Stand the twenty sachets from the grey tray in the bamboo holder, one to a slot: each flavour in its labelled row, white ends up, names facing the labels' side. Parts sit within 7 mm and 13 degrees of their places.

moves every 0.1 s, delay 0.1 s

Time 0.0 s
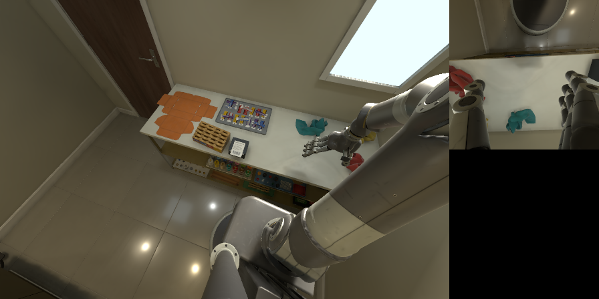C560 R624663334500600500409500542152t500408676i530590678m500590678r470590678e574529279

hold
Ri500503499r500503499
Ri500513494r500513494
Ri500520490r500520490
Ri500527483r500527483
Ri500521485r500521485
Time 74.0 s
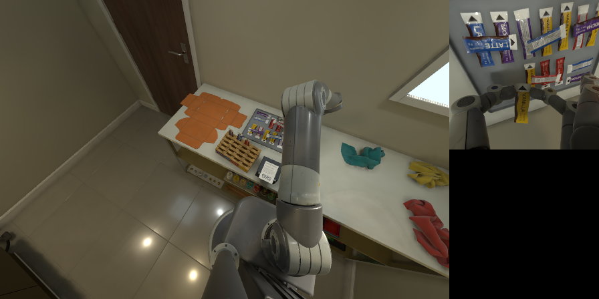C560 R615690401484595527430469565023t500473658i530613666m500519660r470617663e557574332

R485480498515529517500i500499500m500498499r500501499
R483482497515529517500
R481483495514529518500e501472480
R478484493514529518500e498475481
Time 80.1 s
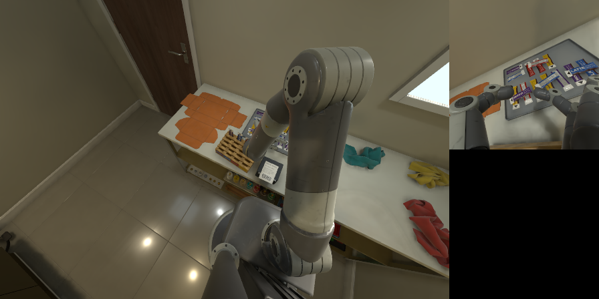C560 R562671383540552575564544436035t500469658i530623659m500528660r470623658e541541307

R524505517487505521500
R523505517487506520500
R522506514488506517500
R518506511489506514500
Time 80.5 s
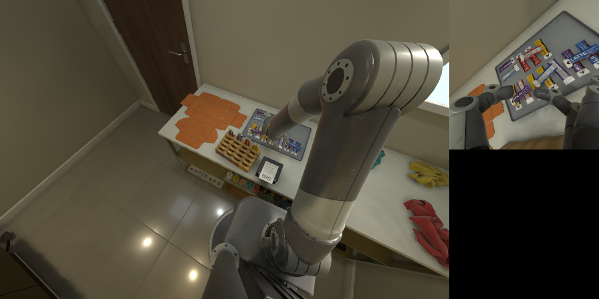C560 R574674391525576559541547422035t500469658i530624658m500528660r470624657e555536300

R514506508491506511500
R510505507492505508500
R509506505493505507500
R508503506495504506500
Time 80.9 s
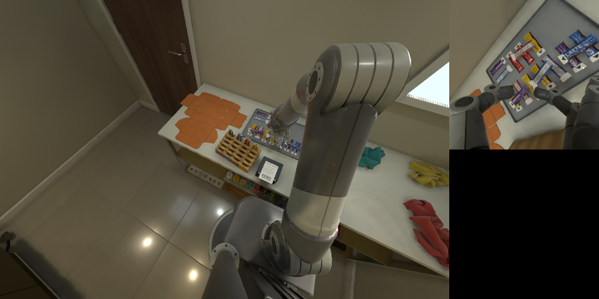C560 R579676394518586548527542414035t500469658i530624658m500528660r470624657e545539305

R510504505494505506500
R513507505492507507500
R516512506489510508500
R520517506485513510500
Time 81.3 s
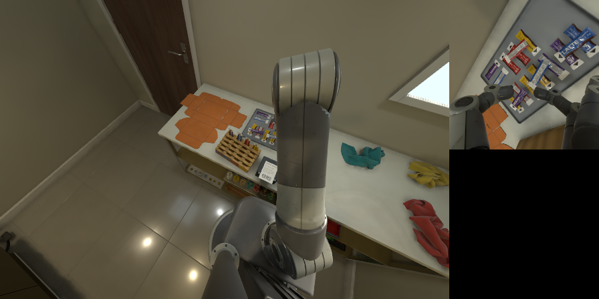C560 R583679396513592538516535408035t500469658i530624658m500528660r470624657e536545310

R522524503480518512500e508543538
R522531498478521512500e525546538
R519537494481520509500e525547534
R513538492485515506500
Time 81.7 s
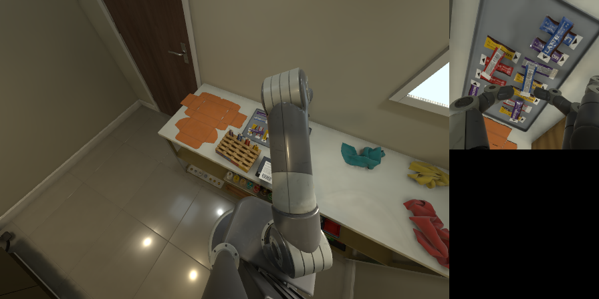C560 R593691396503600506485507401035t500469658i530624658m500528660r470624657e537563326

R506532494492507504500
R502523496498502501500
R500511498
R499503499501500500500
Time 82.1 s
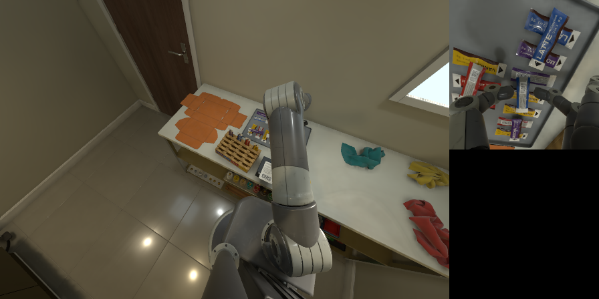C560 R595704393499600495474495403035t500469658i530624658m500528660r470624657e543578334

hold
R501499500
hold
hold
R501507500
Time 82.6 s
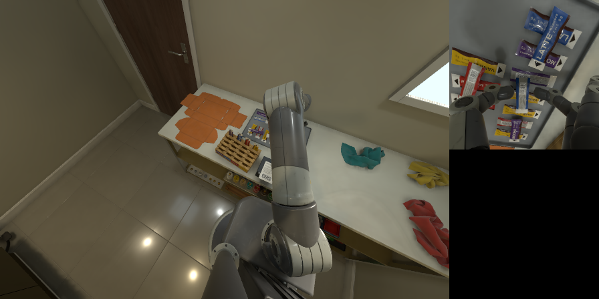C560 R595704393499600496474496403035t500469658i530624658m500528660r470624657e544578335

R501514499
R500516499
R500513500
R500508500
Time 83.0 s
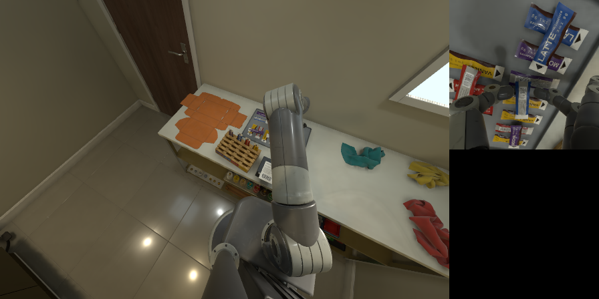C560 R595708393499600496474496403035t500469658i530624658m500528660r470624657e544581336

hold
hold
hold
Rt500505500m500495500
hold
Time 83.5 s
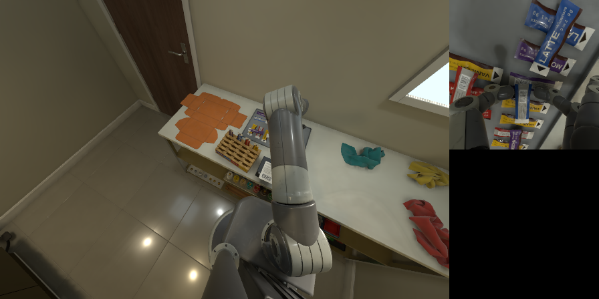C560 R595711393499600496474496403033t500470658i530624658m500527660r470624657e544582336

Rt500505500m500495500
Rm500495500
Rt500503500m500495500
Rt500499499i500499500m500498499r500498502
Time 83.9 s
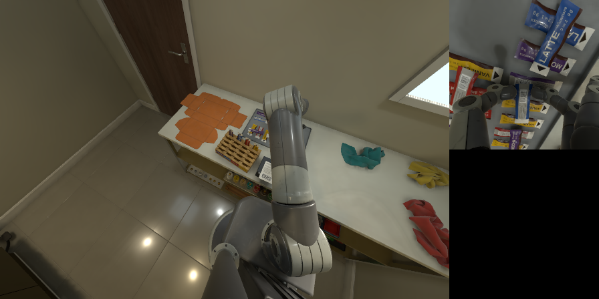C560 R595710393499600496474496403023t500475658i530624658m500521661r470624657e544582336

Ri500498502r500495505
Ri500497502r500493506
Rt500502499i500499501m500497499
Rt500502500i500499501r500497502
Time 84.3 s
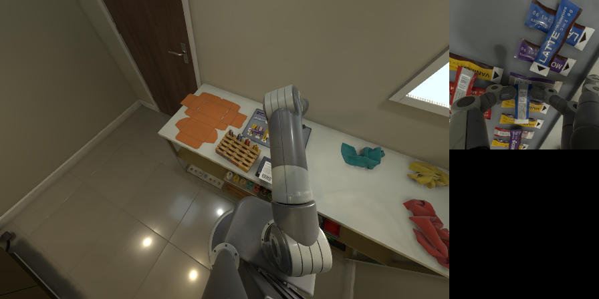C560 R595710393499600496474496403023t500474657i530619662m500520660r470618663e544582336

Rr500497502
R500497500r500496503
R500492500
R502484501501499499500
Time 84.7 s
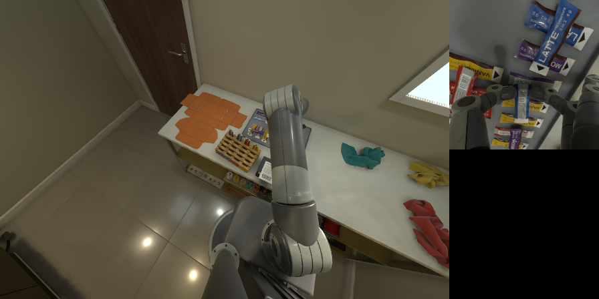C560 R595709393499600496474496403023t500474658i530619662m500520660r470614666e544581336

R505473502503497498500
R508469503506488496500
R512472504510476492500
R513478505512469489500
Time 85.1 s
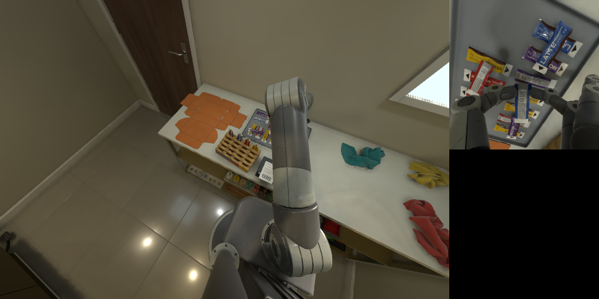C560 R599697395506600506494507400023t500474658i530619662m500520660r470613666e543569330

R514482506513467487500
R515487506513469487500
R515491505512473487500
R514493505511477488500
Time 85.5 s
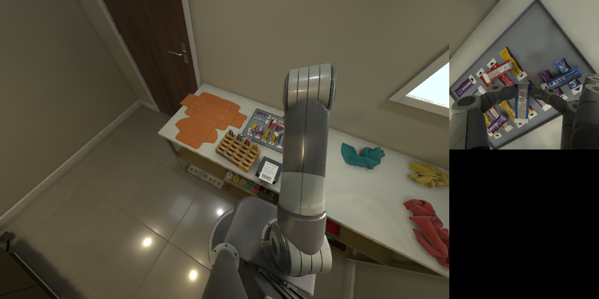C560 R606691398517594530543521412023t500474658i530619662m500520660r470613666e552556321

R511494504509482490500
R510495503508486492500
R509497503507487493500
R509498503507489494500
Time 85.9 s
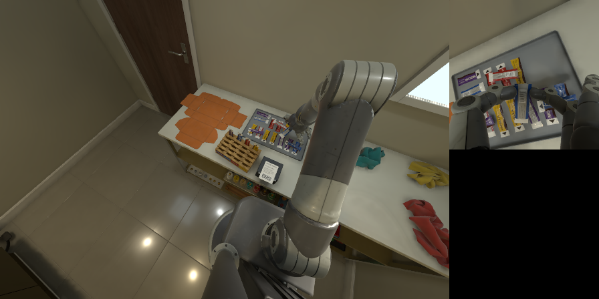C560 R610688400520587546567522429023t500474658i530619662m500520660r470613666e571550313

R509498503507490494500
R509497503508489493500e549505478
R510497504509487493500e550510477
R512498505512486492500e553515477
